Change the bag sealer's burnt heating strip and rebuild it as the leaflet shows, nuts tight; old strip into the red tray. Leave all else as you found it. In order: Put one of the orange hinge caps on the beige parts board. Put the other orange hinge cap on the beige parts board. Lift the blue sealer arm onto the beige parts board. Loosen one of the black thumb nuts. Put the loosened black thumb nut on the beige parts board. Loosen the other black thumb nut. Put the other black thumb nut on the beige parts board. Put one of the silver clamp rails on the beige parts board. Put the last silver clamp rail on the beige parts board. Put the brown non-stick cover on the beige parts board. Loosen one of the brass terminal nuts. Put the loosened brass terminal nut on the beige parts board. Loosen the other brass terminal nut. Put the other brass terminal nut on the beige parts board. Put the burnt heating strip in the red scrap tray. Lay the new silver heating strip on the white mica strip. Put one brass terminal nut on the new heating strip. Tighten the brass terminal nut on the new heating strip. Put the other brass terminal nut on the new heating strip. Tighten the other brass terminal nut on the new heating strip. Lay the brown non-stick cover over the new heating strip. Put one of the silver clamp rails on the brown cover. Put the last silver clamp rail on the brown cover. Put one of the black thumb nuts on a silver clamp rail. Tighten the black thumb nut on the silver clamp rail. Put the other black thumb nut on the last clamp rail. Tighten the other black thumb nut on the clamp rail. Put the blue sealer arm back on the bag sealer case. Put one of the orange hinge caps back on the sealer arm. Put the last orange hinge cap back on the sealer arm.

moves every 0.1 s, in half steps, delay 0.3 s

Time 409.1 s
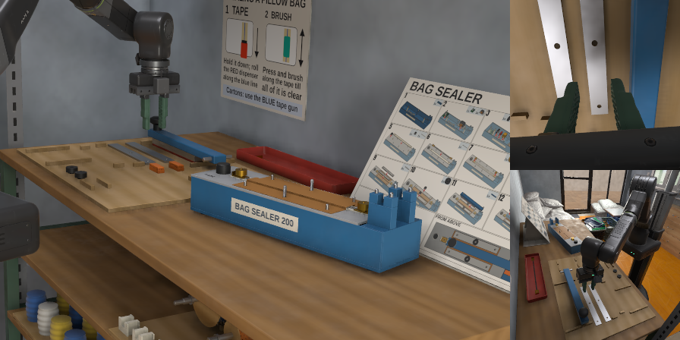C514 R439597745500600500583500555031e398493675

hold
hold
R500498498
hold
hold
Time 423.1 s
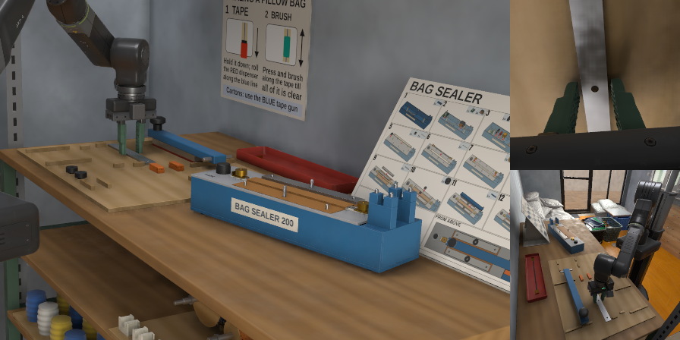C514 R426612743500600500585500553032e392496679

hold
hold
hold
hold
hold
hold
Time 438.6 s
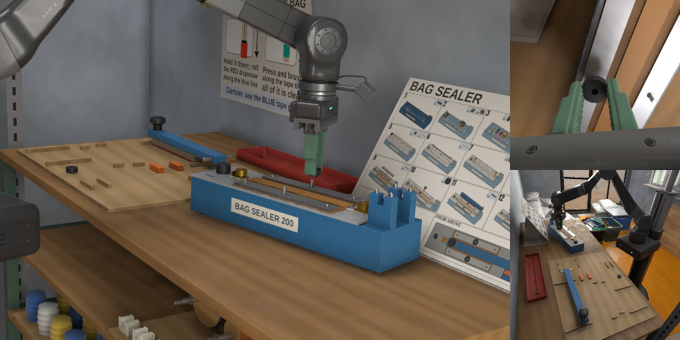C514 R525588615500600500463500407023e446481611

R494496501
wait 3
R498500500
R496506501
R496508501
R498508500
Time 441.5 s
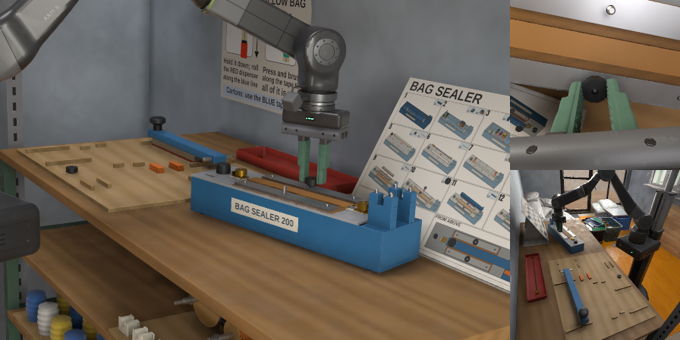C514 R525593615500600500418500557023e447483612

R495500497500608500500
R496500499500608502500
R496500499500606502500
R496500499500606500500
R496500499500608500500
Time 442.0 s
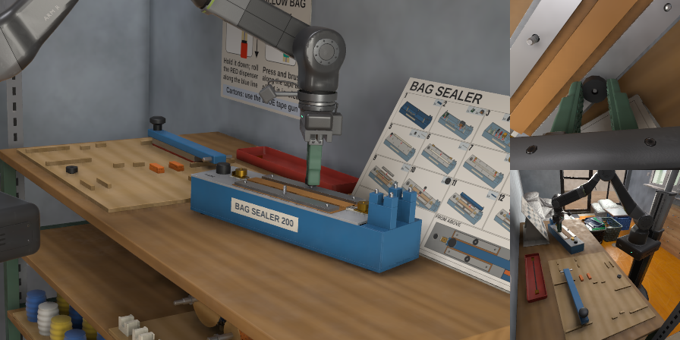C514 R525593615500600500508500600023e447483612

R496500499500608500500
R496500499500608500500
R496500499500608500500
R496500499500608500500
R496500499500608500500
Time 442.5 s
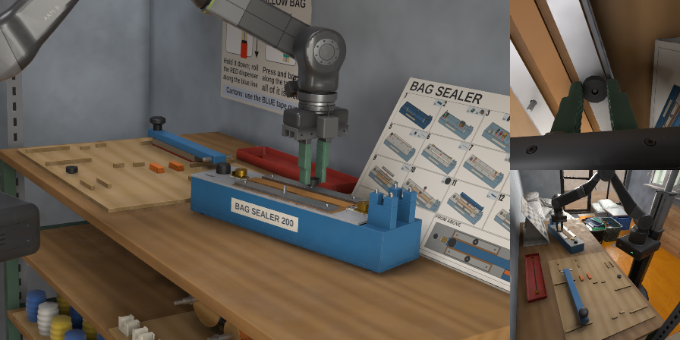C514 R525593615500600500590500544023e447483612

R496500499500608500500
R496500499500608500500
R496500499500600500512
R496500499500560500500
R496500499500520500500
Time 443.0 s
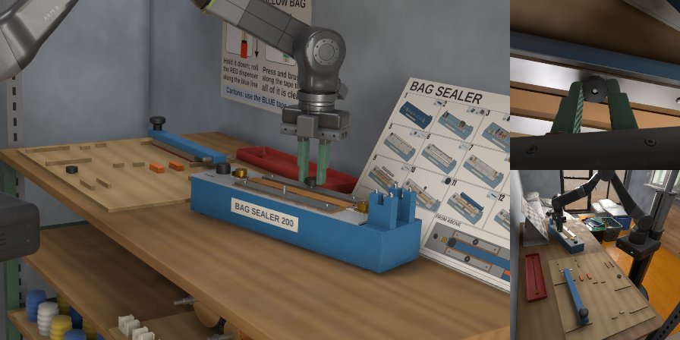C514 R524593615500600500583500445023e447483612

hold
R498498500500492500500
R498498500500452500500
R498498500500412498500
R498496500500394498500
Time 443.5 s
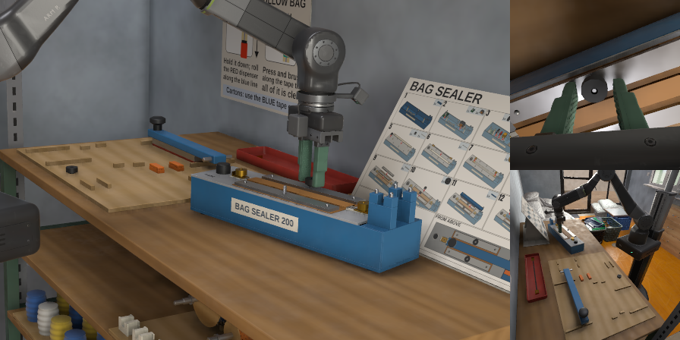C514 R524593615500600500548500412035e447483612

R498496500500390500500
R498498500500390500500
R498500499500390500500
R496498499500390500500
R496498501500392500500
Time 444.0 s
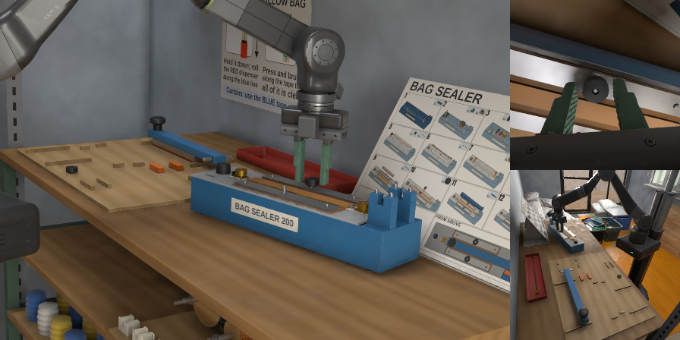C514 R524593615500600500596500472035e447483612

R498498500500392500500
R498498500500390500500
R498498499500390500500
R498496499500390500500
R498498500500390500500
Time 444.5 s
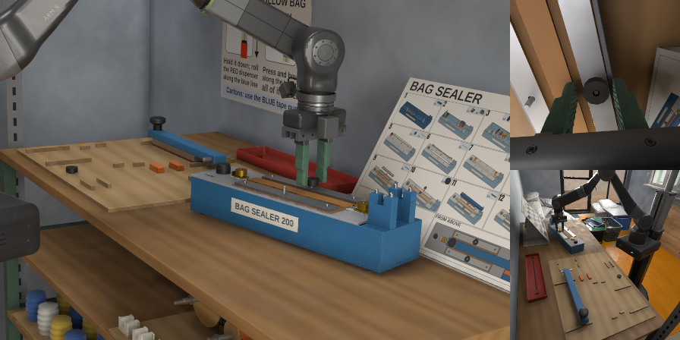C514 R524593615500600500572500569035e447483612

R498498500500392500500
R496498501500392500500
R498498499500390500500
R498498500500390498500
R498498500500390498500
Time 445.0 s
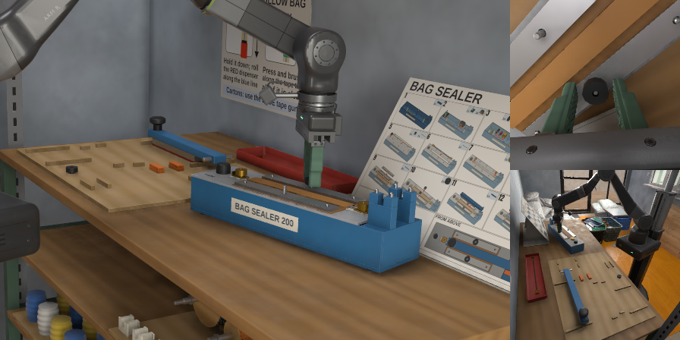C514 R524593615500600500475500597035e447483612

R496496501500390500500
R498498499500392500500
R498498499500392500500
R498498500500390500500
R498498500500390498500
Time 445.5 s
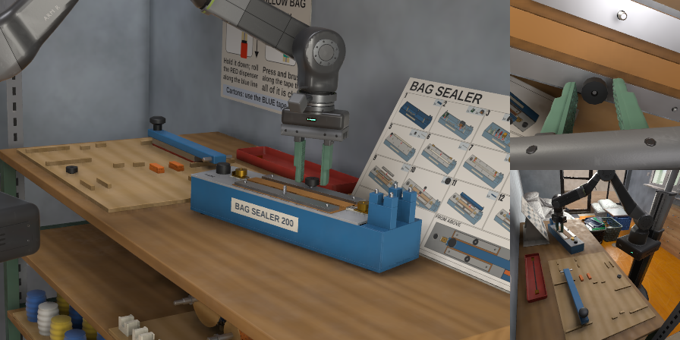C514 R524593615500600500403500525035e447483612

R496498501500390498500
R496496501500390500500
R498498499500398500465
R498498499500438500500
R498498499500480500500
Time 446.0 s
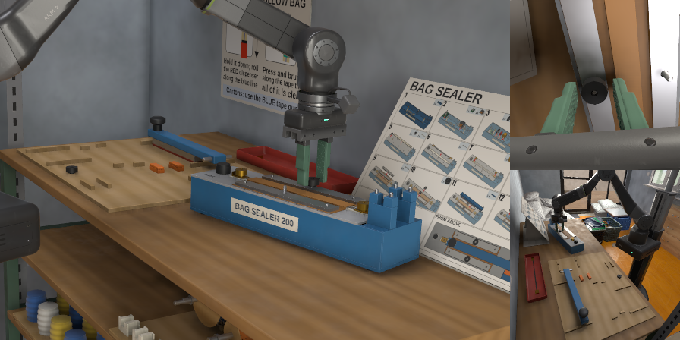C514 R524593615500600500430500428035e447483612

R498498500
hold
hold
hold
hold
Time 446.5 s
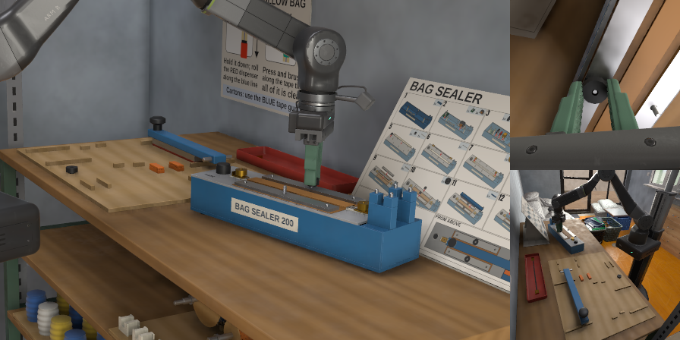C514 R525593615500600500473500404023e447483612

R498498499500546500500
R498498499500594500500
R498498499500608500500
R496498499500610500500
R496498499500610500500
R496498499500610500500
R496498499500610500500
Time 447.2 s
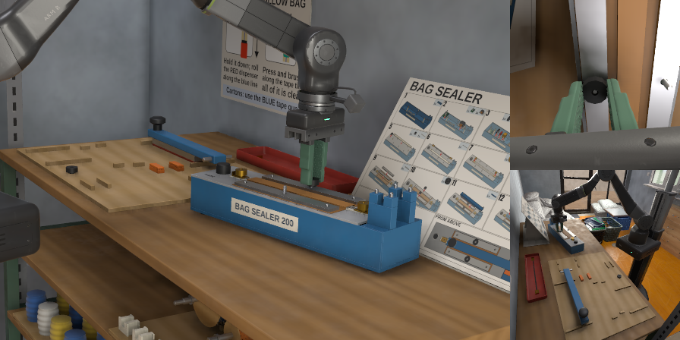C514 R525593615500600500425500433023e447483612

R496498499500608500500
R496498499500608500500
R496498499500610500500
R496498499500610500500
R496498499500610500500
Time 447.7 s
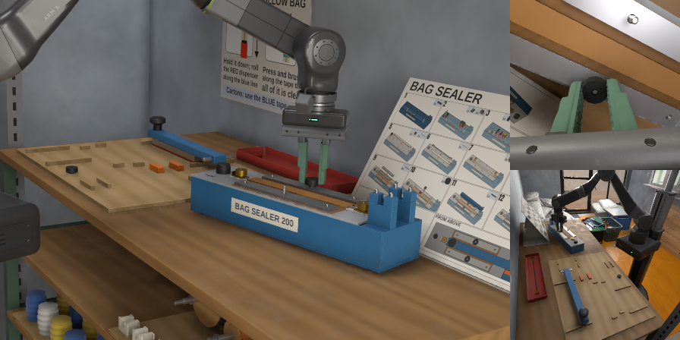C514 R525593615500600500405500532023e447483612

R496498499500610502500
R496498499500610502500
R496498499500610500500
R496498499500610500500
R496498499500608500500
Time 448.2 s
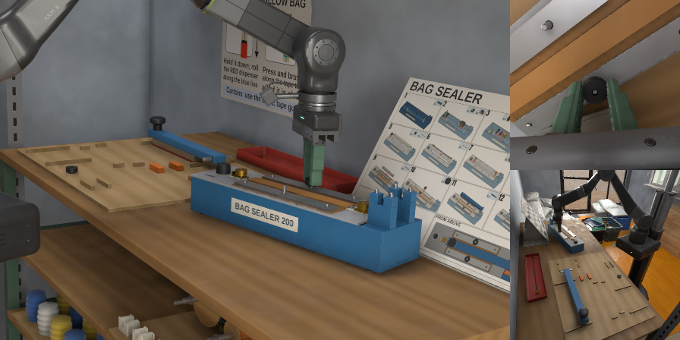C514 R525593615500600500482500598023e447483612

R496498499500608500500
R496498499500610500500
R496498499500610500500
R496498499500610500500
R496498499500610500500
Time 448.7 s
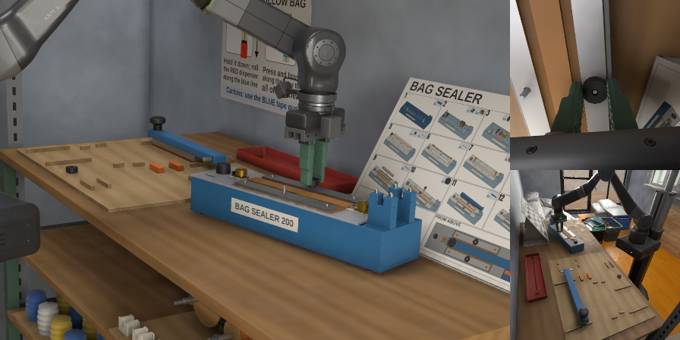C514 R525593615500600500577500564023e447483612

R496498499500610500500
R496498499500610500500
R496498499500608500500
R496498499500602500512
R496498499500564500500
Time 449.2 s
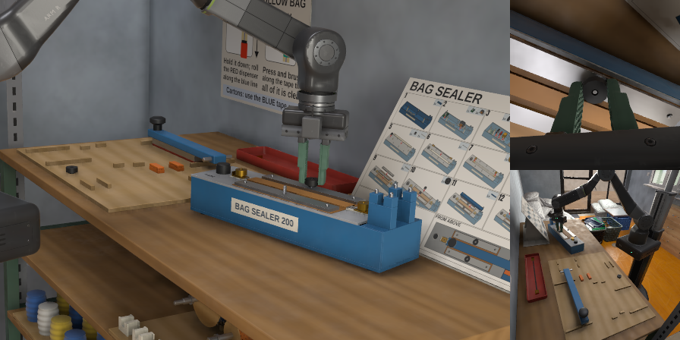C514 R525593615500600500593500464023e447483612

hold
hold
R498498500
hold
R498498500500492500500
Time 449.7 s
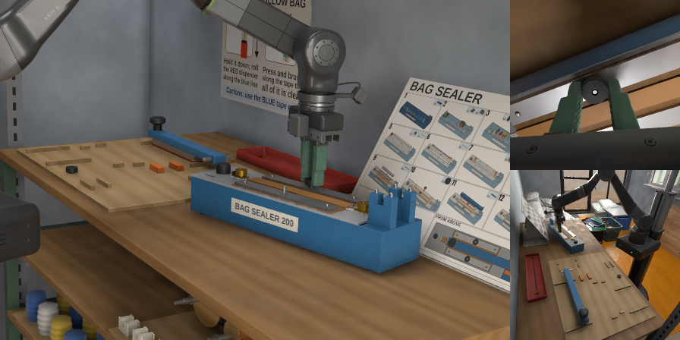C514 R524593615500600500548500412035e447483612

R498498500500454500500
R498498499500412500500
R496498499500394500500
R496498501502390500500
R498498500502390500500
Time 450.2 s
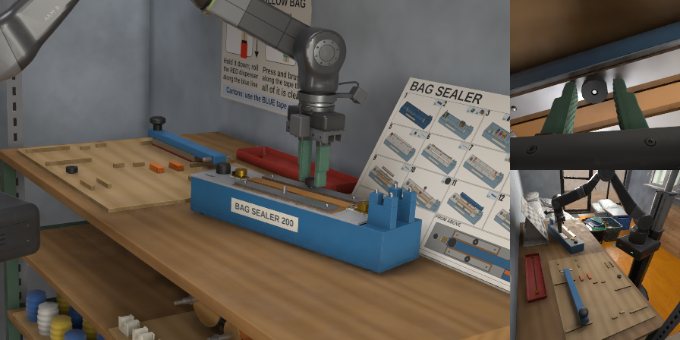C514 R525593615500600500561500421035e447483612

R498498499500390498500
R498498500500390498500
R496496501500392500500
R496498499500392500500
R498498499500390500500
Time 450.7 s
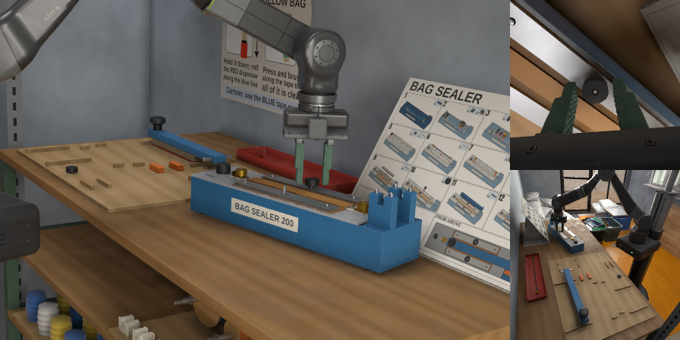C514 R524593615500600500599500514035e447483612

R498498500500390500500
R498498500500390500500
R498498500500390500500
R498498499500390498500
R498498499500392498500
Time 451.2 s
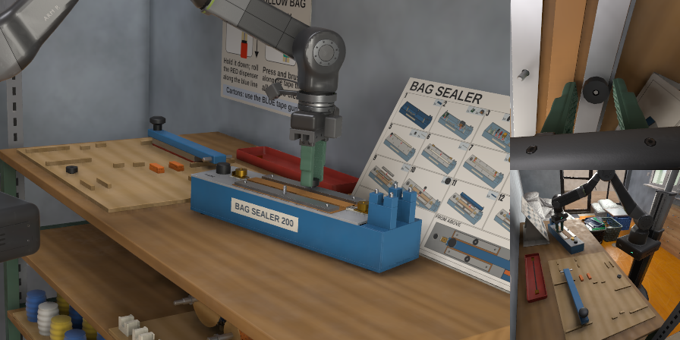C514 R524593615500600500537500593035e447483611

R496498501500392500500
R496498501500390500500
R498498500500390500500
R498498499500390498500
R498498499500390498500
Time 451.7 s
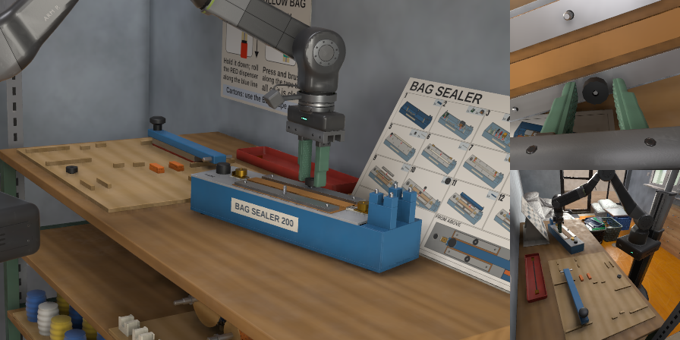C514 R524593615500600500437500578035e447483611

R498496500500392500500
R498498500500392500500
R498498500500390498500
R496498499500390498500
R496498499500390500500
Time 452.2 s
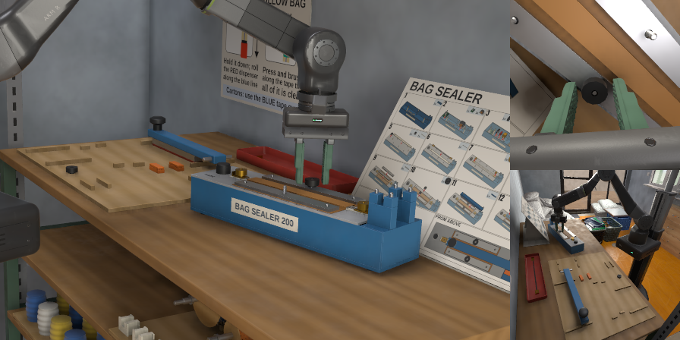C514 R524593615500600500401500484035e447483612

R498498499500398500465
R498498500500438500500
R498498500500480500500
hold
hold
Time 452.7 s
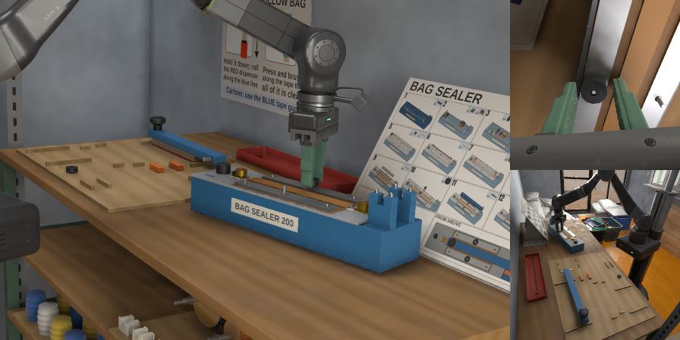C514 R524593615500600500464500407035e447483612

hold
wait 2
R498498499500546500500
R498498499500594500500
R498498499500608500500
R498498499500610500500
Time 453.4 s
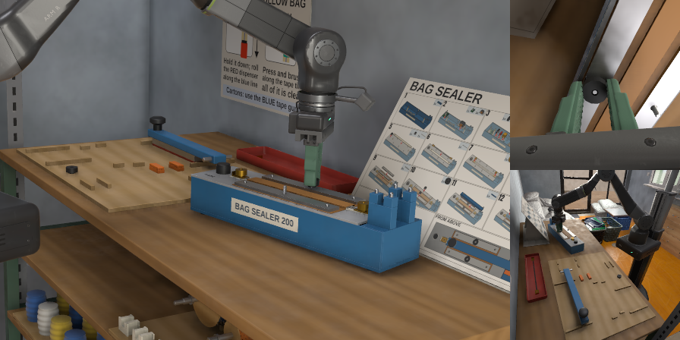C514 R524593615500600500472500404023e447483612

R498498499500610500500
R498498499500610500500
R496498499500610500500
R496498499500610500500
R496498499500610500500
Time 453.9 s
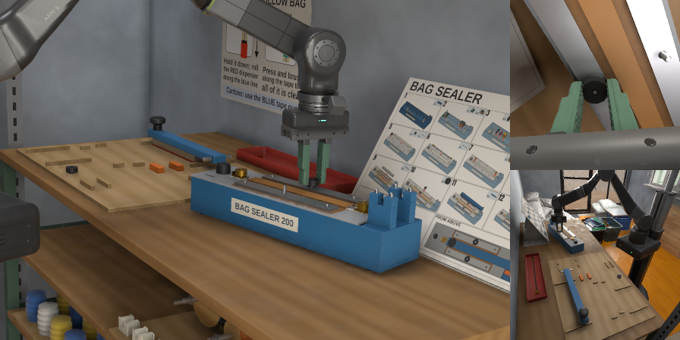C514 R525593615500600500405500470023e447483612

R496498499500610502500
R496498499500608502500
R496498499500608502500
R496498499500610502500
R496498499500610502500
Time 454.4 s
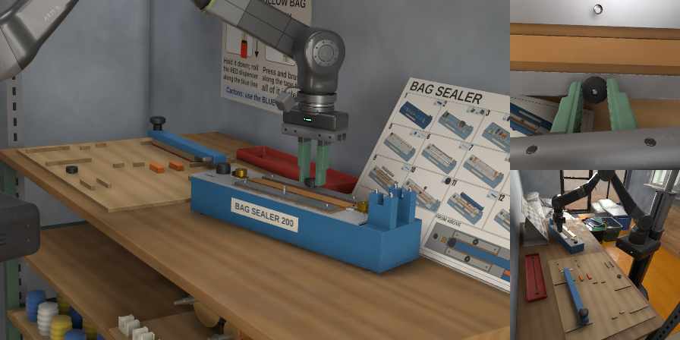C514 R525593615500600500427500569023e447483612

R496498499500610502500
R496498499500610500500
R496498499500610500500
R496498499500610500500
R496498499500610500500
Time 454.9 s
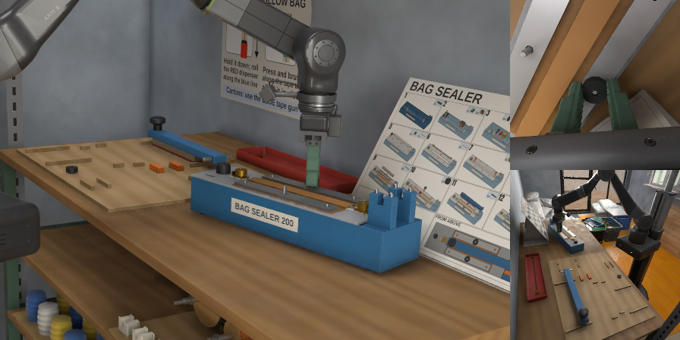C514 R525593615500600500524500597023e447483612

R496498499502608500500
R496498499502608500500
R496498499500610500500
R496498499500610500500
R496498499500610500500
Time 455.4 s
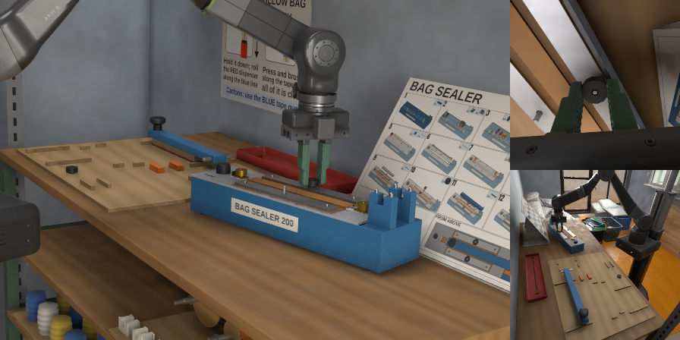C514 R525593615500600500596500527023e447483612

R496498499500610500500
R496498499500602500512
R498498499500562500500
R498498499500520500500
hold
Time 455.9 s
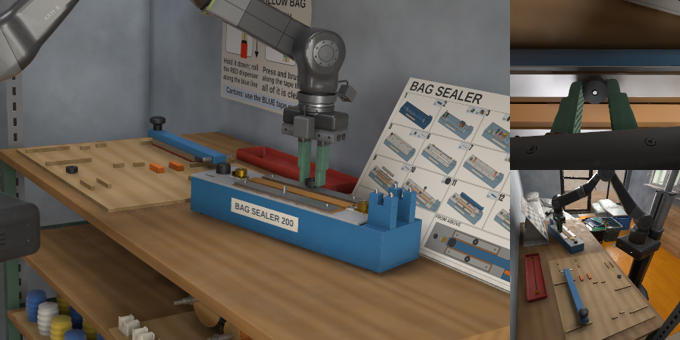C514 R525593615500600500571500429023e447483612

R496498501500500500500
hold
R498498500500492500500
R498498499500452500500
R498498499500412500500
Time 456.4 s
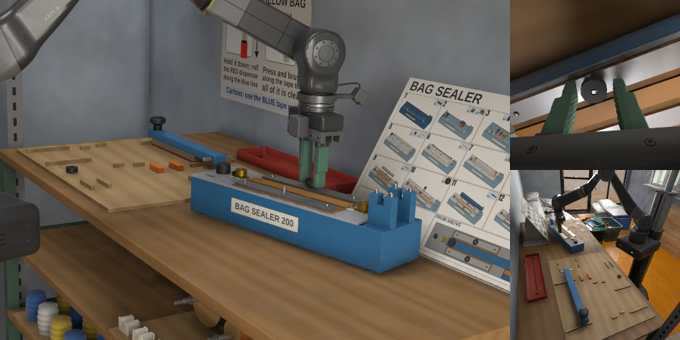C514 R524594615500600500548500412035e447483612

R498498500500394500500
R498498500500390500500
R498498500502390500500
R496496501502390500500
R498496499500390500500
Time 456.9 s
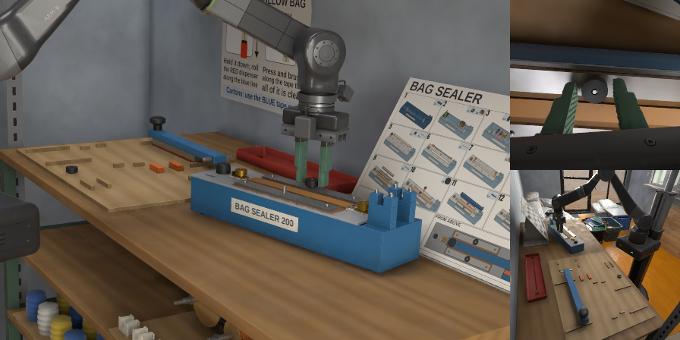C514 R524594615500600500588500452035e447483612

R498498499500390498500
R498500500500392500500
R496498501500392500500
R496498501500390500500
R498496499500390500500
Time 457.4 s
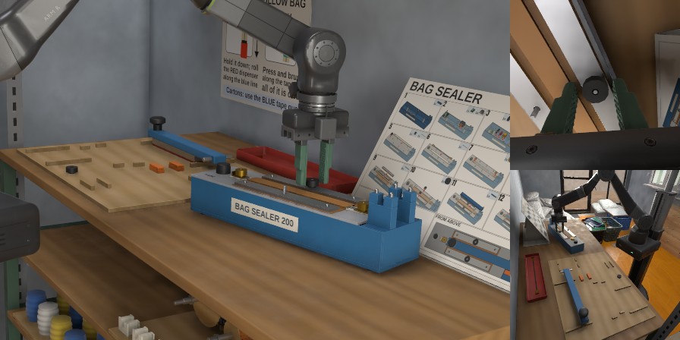C514 R525593615500600500585500553035e447483611

R498498499500390500500
R498498500500390498500
R498498500500392498500
R496498501500392500500
R496498499500390500500
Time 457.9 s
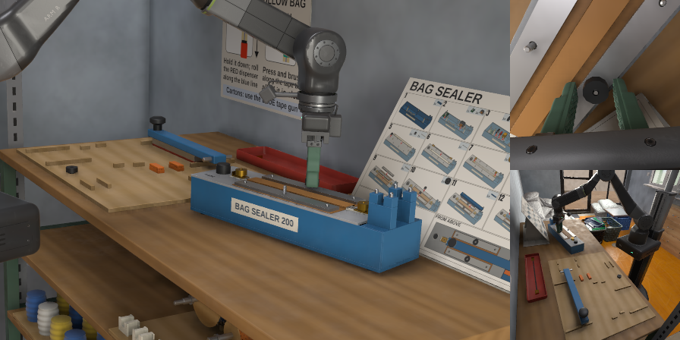C514 R524593615500600500495500600035e448483612

R498498499500390500500
R498498499500390500500
R498498500500390500500
R498498500500392498500
R498498500500392498500
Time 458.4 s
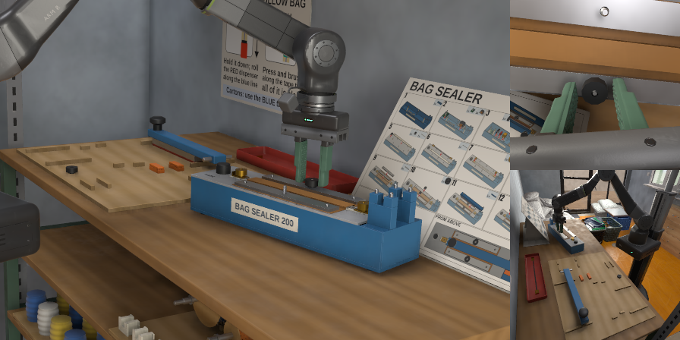C514 R524593615500600500411500545035e447483611

R496498501500390500500
R496498501500390500500
R498498499500390500500
R498498499500398500465
R498498500500438498500
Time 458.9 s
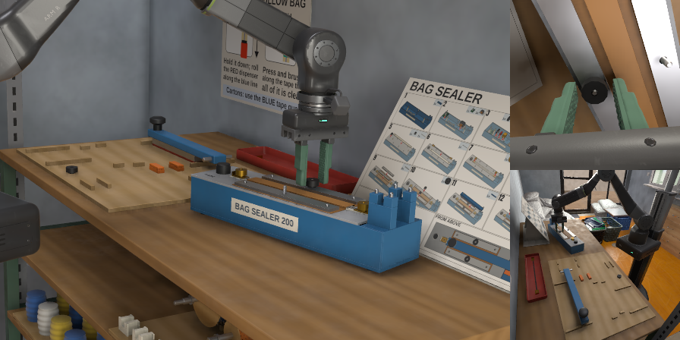C514 R524594615500600500417500444035e448483612

R498498500501480498500
hold
R496498499500500500500
hold
hold
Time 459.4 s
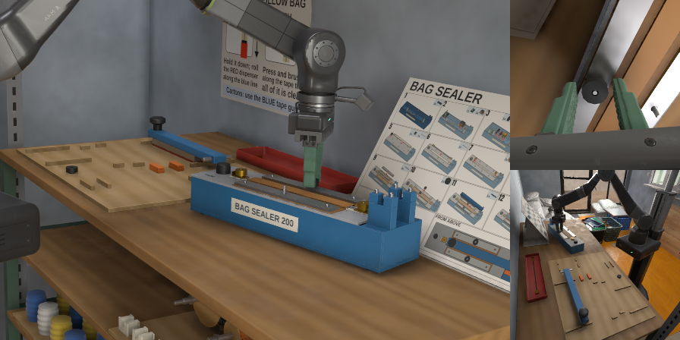C514 R525594615500600500472500404035e447483612

hold
R496498499500548500500
R496498499500594502500
R496498499500608502500
R496498499500610500500
R496498499500610500500
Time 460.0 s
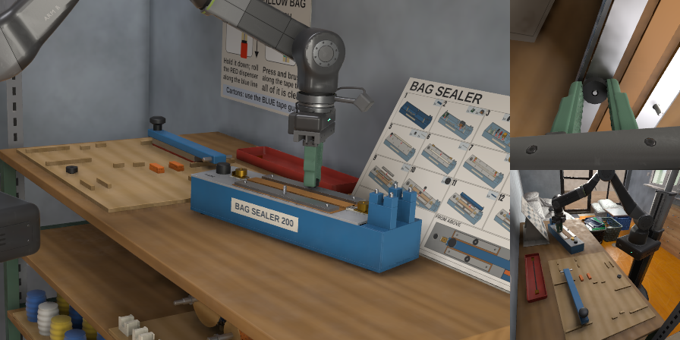C514 R525594615500600500459500409023e447483612

R496498499500610502500
R496498499500610502500
R496498499500610502500
R496498499500610502500
R496498499500610502500
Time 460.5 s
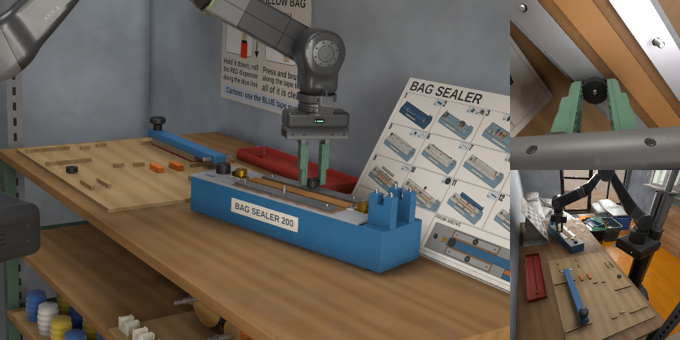C514 R525594615500600500400500491023e447483612

R496498499500608500500
R496498499500608500500
R496498499502610500500
R496498499502610500500
R496498499500610502500
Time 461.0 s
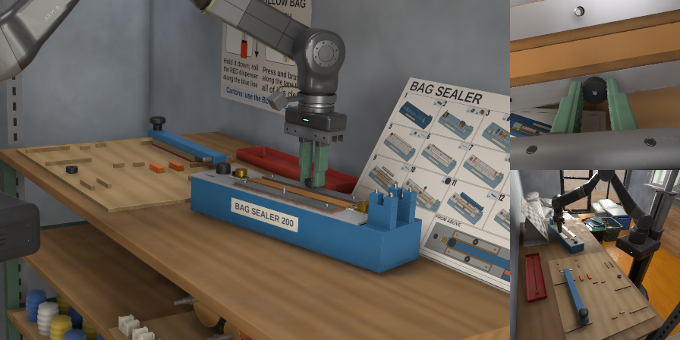C514 R525594615500600500443500582023e447483612

R496498499500610502500
R496498499500610500500
R496498499500610500500
R496498499502610500500
R496498499502610500500
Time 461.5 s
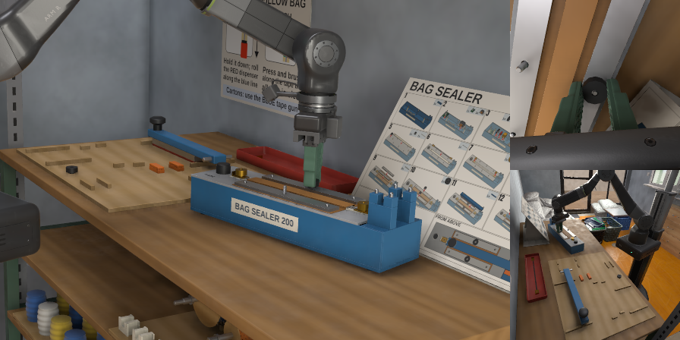C514 R525594615500600500544500590023e447483612

R496498499500610500500
R496498499500608500500
R496498499500608500500
R496498499500610500500
R496498499500610500500
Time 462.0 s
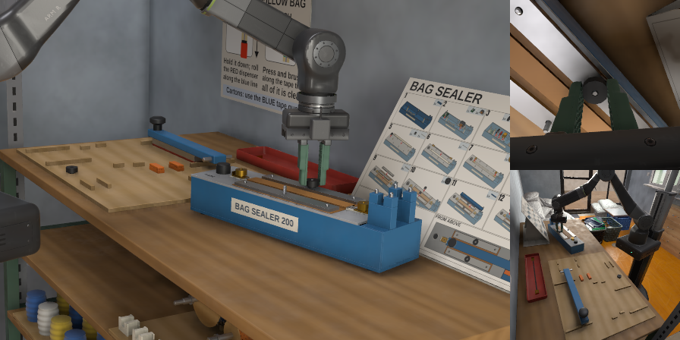C514 R525594615500600500600500506023e447483612

R496498499500602500512
R496498499500562500500
R496498499500522500500
hold
hold
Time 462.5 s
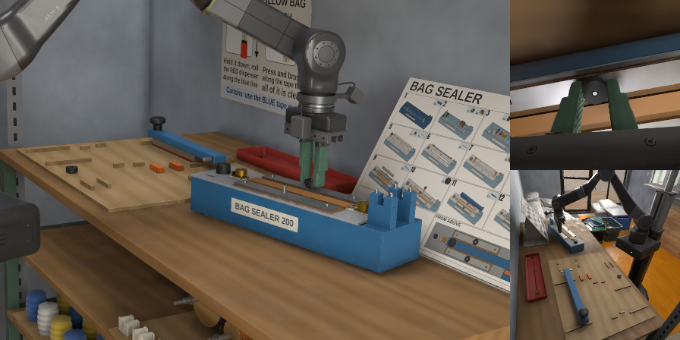C514 R525594615500600500556500417023e447483612

hold
R500498500500490500500
R498498500500452500500
R498498500500412500500
R498496500502394500500
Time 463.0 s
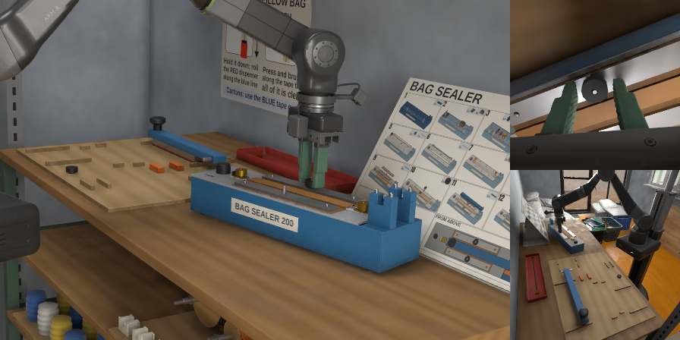C514 R524594615500600500548500412035e447483612

R498498500502390500500
R498498499500390498500
R496498499500390498500
R496496501500392500500
R498498500500392500500
